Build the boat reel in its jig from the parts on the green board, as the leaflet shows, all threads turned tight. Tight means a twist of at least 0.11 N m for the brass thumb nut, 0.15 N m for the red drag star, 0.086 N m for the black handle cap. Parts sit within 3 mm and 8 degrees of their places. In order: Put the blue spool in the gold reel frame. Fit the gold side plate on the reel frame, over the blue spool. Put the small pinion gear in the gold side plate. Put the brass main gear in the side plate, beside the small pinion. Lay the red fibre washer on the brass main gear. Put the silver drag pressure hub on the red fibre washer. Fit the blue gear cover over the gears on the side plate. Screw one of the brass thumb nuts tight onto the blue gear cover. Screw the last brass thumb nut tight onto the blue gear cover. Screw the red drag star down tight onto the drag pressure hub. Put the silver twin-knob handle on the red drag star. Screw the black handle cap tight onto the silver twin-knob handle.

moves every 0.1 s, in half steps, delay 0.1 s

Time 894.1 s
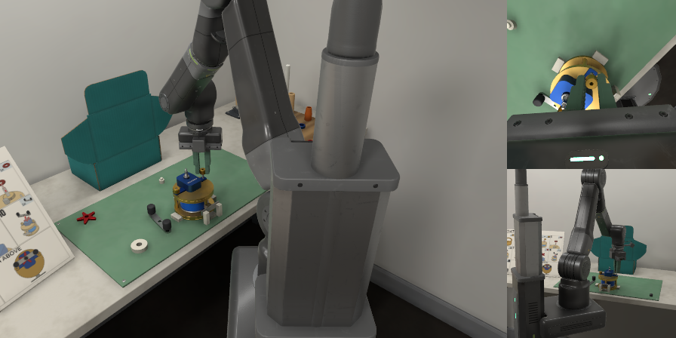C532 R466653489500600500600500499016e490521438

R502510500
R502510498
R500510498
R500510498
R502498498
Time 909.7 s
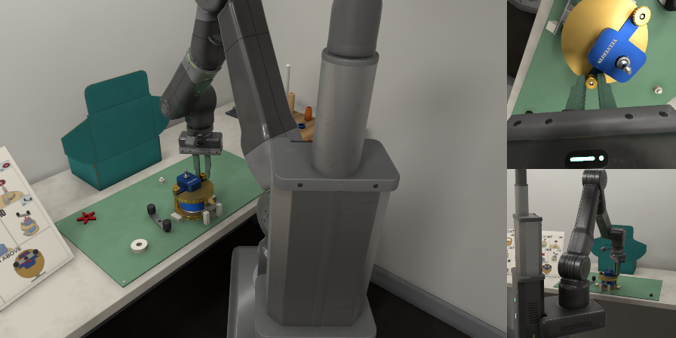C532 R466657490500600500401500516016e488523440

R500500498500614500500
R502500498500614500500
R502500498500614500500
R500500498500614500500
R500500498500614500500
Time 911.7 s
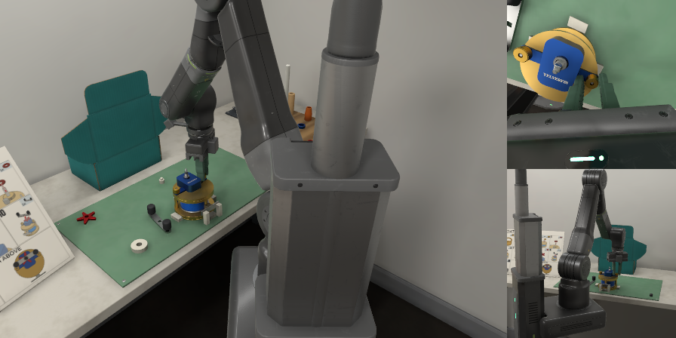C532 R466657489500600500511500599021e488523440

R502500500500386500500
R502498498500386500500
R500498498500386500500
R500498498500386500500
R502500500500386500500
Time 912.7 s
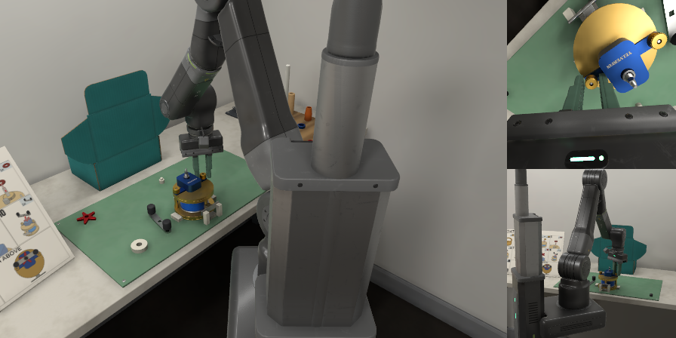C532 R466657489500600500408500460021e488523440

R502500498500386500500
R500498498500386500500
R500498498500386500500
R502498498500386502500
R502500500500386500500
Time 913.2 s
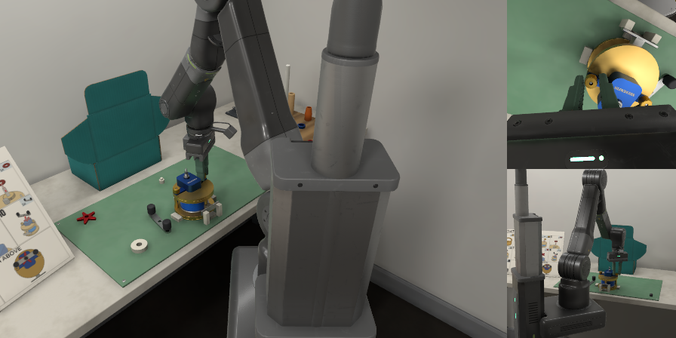C532 R466657489500600500489500401021e488523440

R502500500500386500500
R500500498500386500500
R502498498500386500500
R502498498500392500486
R502498498500424502500
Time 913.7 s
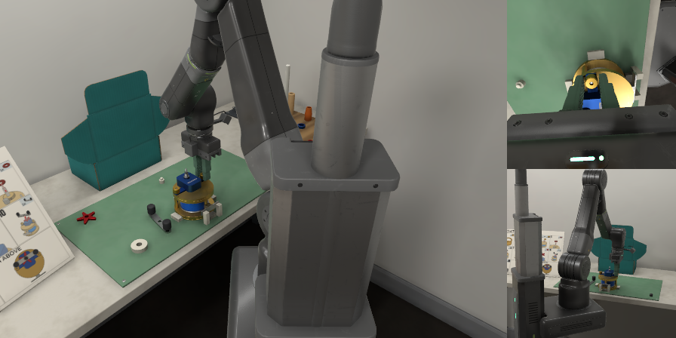C532 R466657489500600500580500441021e488523440

R502498500500460502500
R502498500502484500500
hold
hold
hold
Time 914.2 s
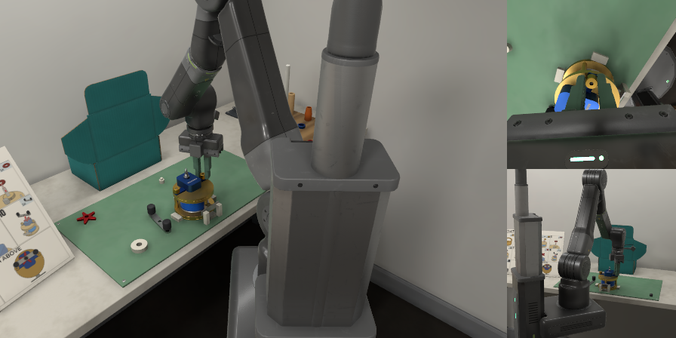C532 R466657490500600500597500475016e488523440

hold
R500500498500546500500
R500500498500594500500
R502500498500612500500
R502500498500614500500
R502500498500614500500
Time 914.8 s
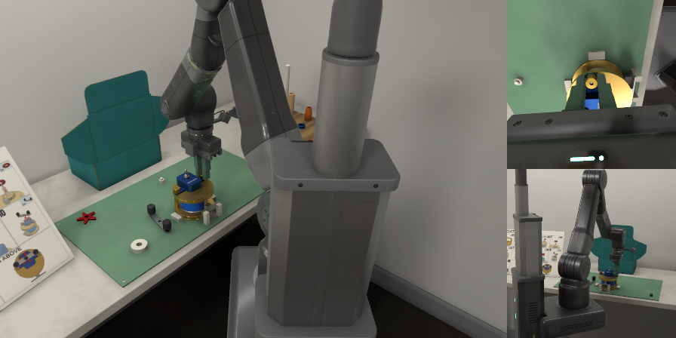C532 R466657490500600500570500429016e488523440

R502500498500614500500
R502500498500614500500
R502500498500614500500
R502500498500614500500
R500500498500614500500
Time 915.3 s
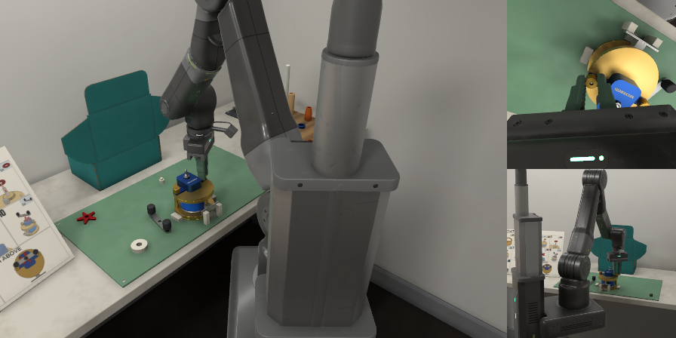C532 R466657490500600500474500404016e488523440

R500500498500614500500
R502500498500614500500
R502500498500614500500
R502500498500614500500
R500500498500614500500
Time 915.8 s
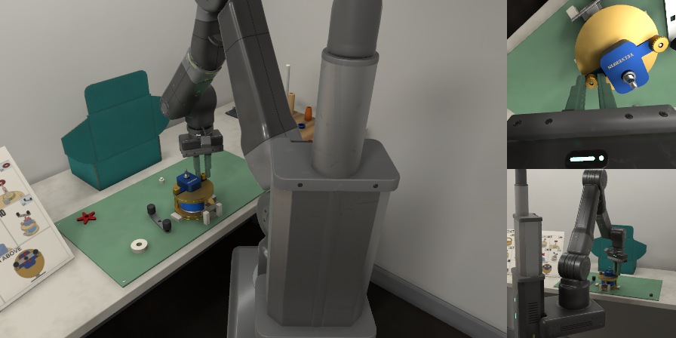C532 R466657490500600500403500475016e488523440

R500500498500614500500
R500500498500614500500
R500500498500614500500
R500500498500614500500
R500500498500614500500
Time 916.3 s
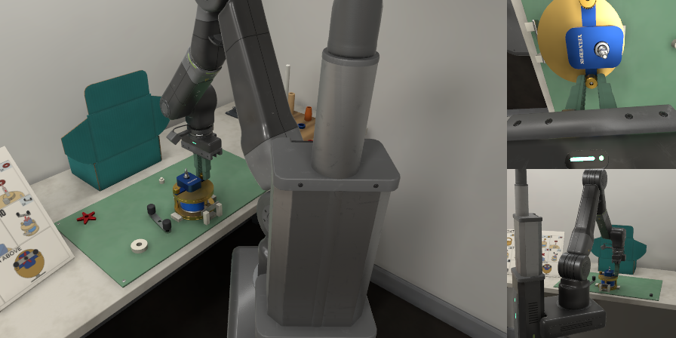C532 R466657490500600500430500571016e488523440

R500500498500614500500
R500500498500614500500
R500500498500614500500
R500500498500608500500
R500500498500576500500
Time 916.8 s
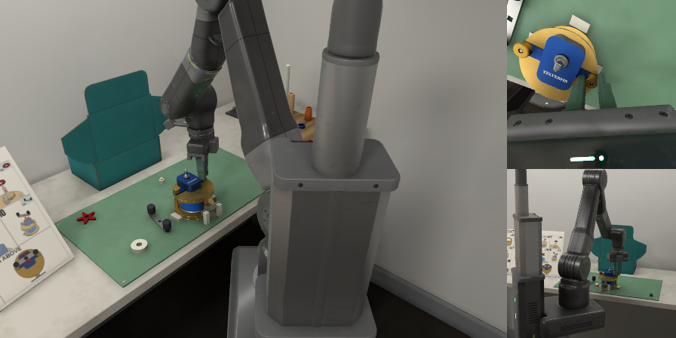C532 R466657490500600500526500596016e488523440

R500500498500542500510
R500500498500516500505
R500500498500504500500
hold
hold
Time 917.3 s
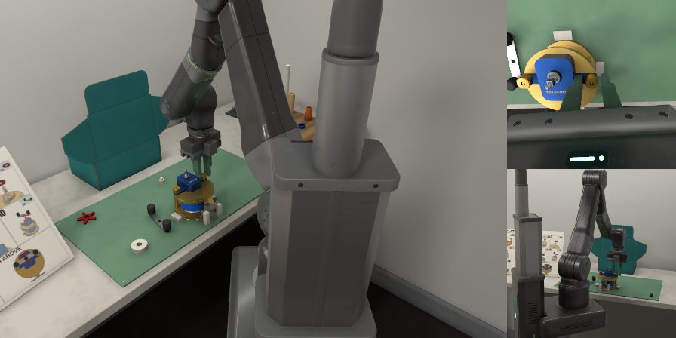C532 R466657489500600500561500580026e488523440

hold
R502498498500492500500
R502498500500454500500
R502498500500412500500
R502500500500390500500
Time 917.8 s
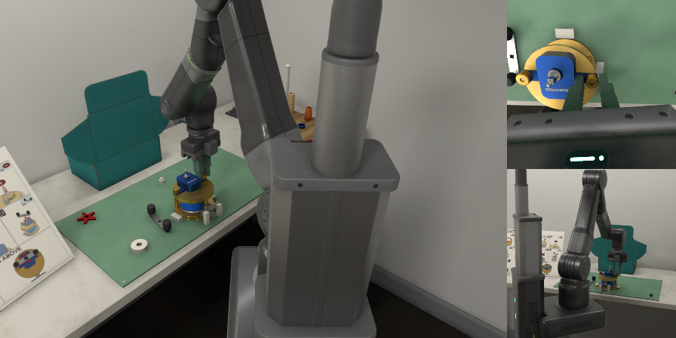C532 R466657489500600500549500587021e488523440

R502498498500386500500
R502498498500386500500
R500498498500386500500
R500500498500386500500
R502500498500386502500
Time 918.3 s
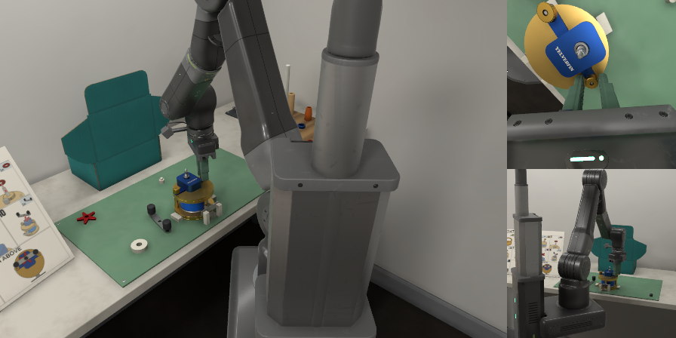C532 R466657489500600500451500587021e488523440

R502500500500386502500
R502498500500386500500
R502498498500386500500
R500498498500386500500
R502500498500386500500
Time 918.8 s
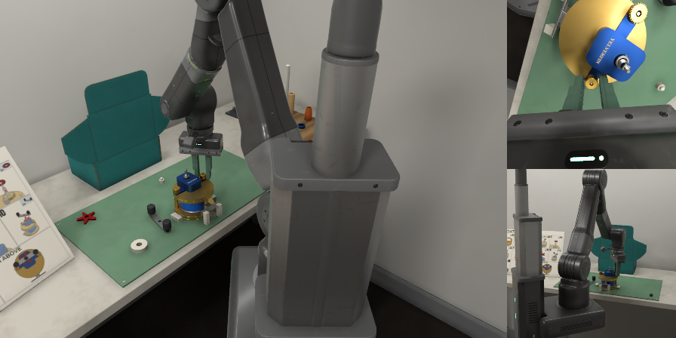C532 R466657489500600500400500501021e488523440

R502500500500386500500
R502498500500386500500
R500498498502386500500
R500498498502386500500
R502498498500386500500
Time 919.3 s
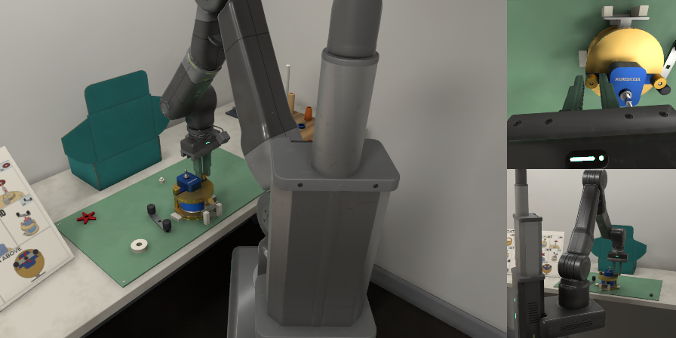C532 R466657489500600500449500414021e488523440

R502500500500386500500
R502500498500386500500
R502498498500386500500
R502498498500386500500
R500500500500386500500
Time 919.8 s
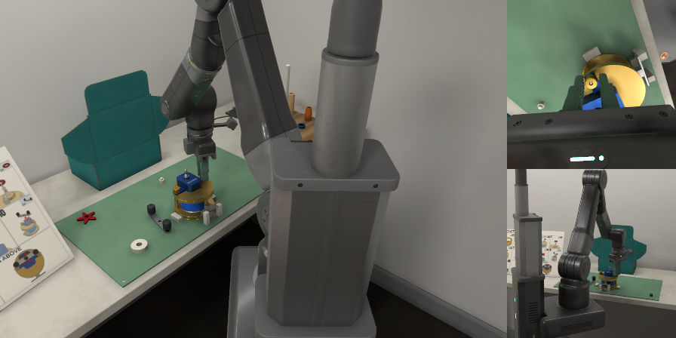C532 R466657489500600500549500413021e488523440

R500500500500392500486
R502498498500424500500
R502498498500460500500
R502498498502484500500
hold
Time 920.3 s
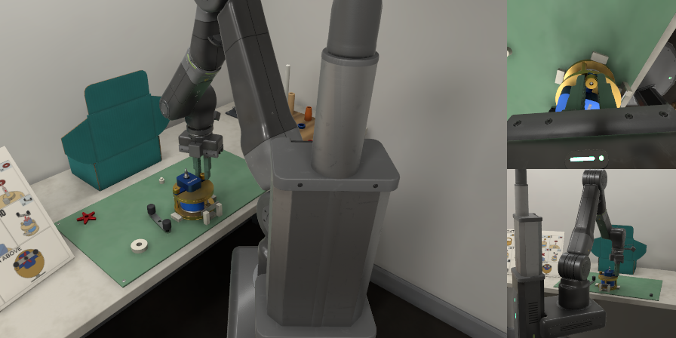C532 R466657489500600500596500473016e488523441

hold
hold
hold
R502498498500546502500
R502498498500592502500
R502498498500612500500
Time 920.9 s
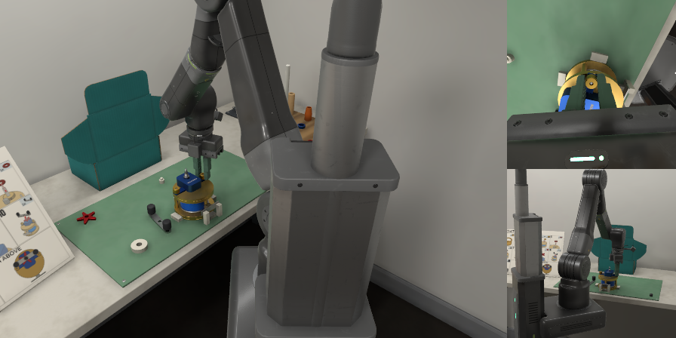C532 R466657489500600500589500454016e488523440

R502498498500612500500
R502498498500612500500
R502498498500612500500
R502498498500612500500
R502498498500614502500
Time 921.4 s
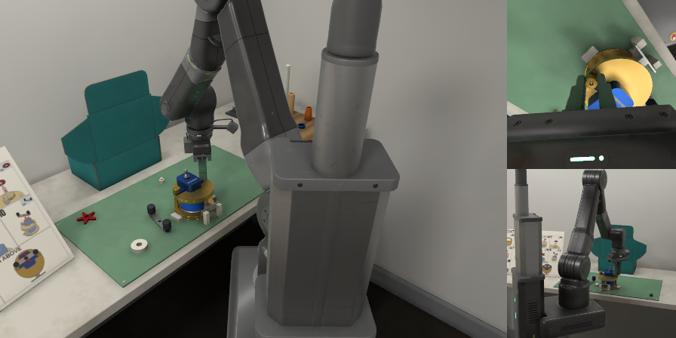C532 R466657490500600500516500401016e488523440

R502498498500614502500
R502498498500612500500
R502498498500612500500
R502498498500614500500
R502498498500614500500
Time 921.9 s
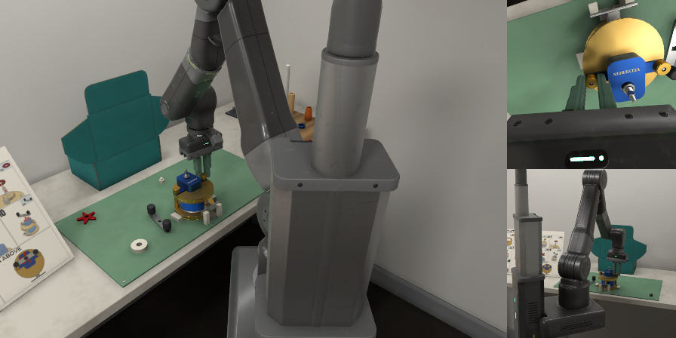C532 R466657490500600500417500444016e488523440

R502498498500612500500
R500498498500612502500
R500498498500612502500
R500498498500614500500
R500498498500614500500
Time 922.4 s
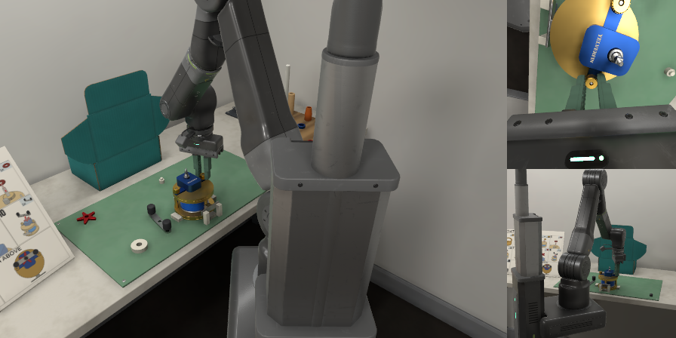C532 R466657490500600500410500543016e488523441

R500498498500612502500
R500498498500612502500
R500498498500614500500
R500498498500614500500
R500498498500612500500
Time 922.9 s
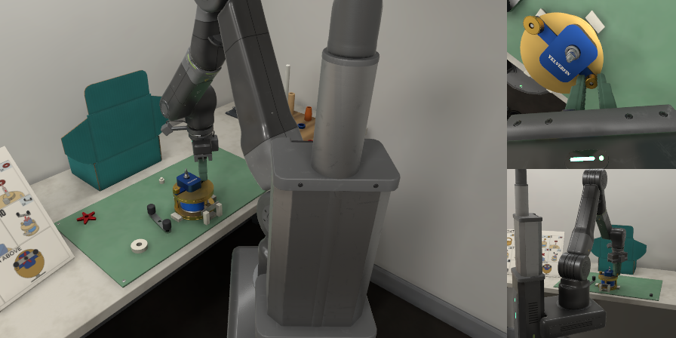C532 R466657490500600500491500600016e488523441

R502498498500608500500
R502498498500578500500
R502498498500542500500
R502498498500516500500
hold
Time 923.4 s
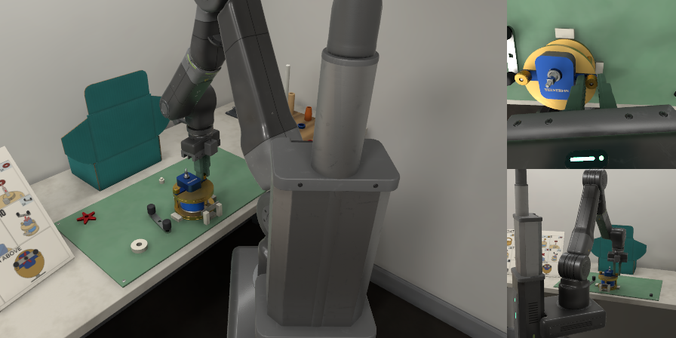C532 R466657490500600500555500583016e488523441

hold
R502498498502500500510
R502498498502500500505
hold
hold
hold
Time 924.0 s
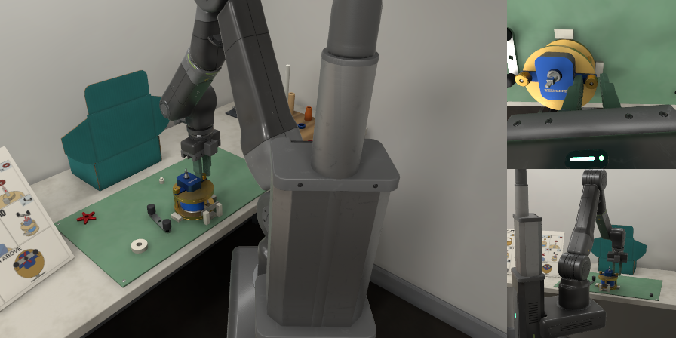C532 R466657490500600500556500583026e488523440

hold
R500500498
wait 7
R502500500
hold
hold
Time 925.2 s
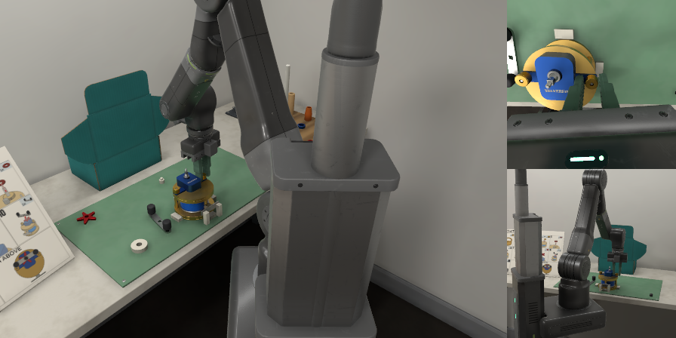C532 R466657490500600500556500583021e488523441

hold
R502476498
R500454498
R494438497500494502500
R485436494498482500500
R463446487500456500500
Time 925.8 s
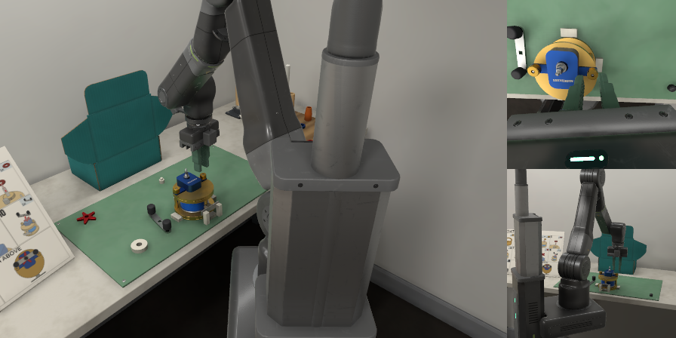C532 R465648489499600500553500585021e492520436

R440464479500434500540
R426484475500420500540
R423500475500414500540
R423510475500412500540
R423512473500412500522
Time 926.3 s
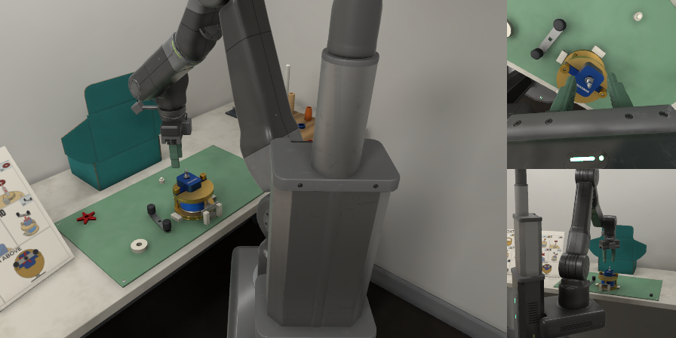C532 R448642484500600500490500599055e489519430

R423516473498412502500
R423520475498412502500
R423524475500414502500
R423526473500414502500
R423528473500412500500
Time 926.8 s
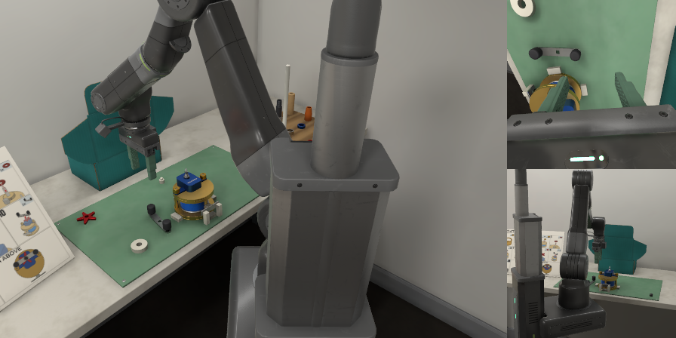C532 R426647477500600500421500561066e476524430

R423532475500412500500
R423534475500412502500
R423536475500412502500
R423540475500412502500
R423544473500414500500
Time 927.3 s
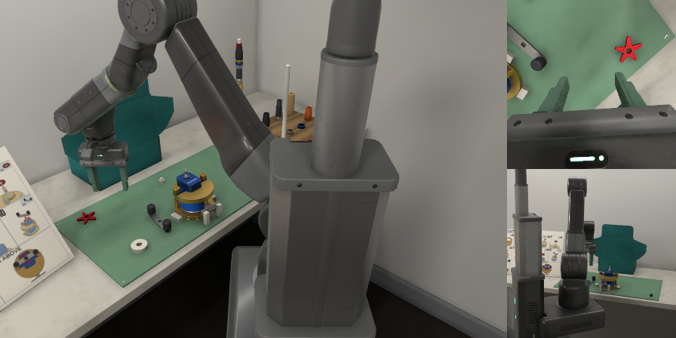C532 R405657470500600500401500484066e460533429

R428548475500420500500
R438550478500430502500
R459544487500454502500
R483532494500478502500
R496516498
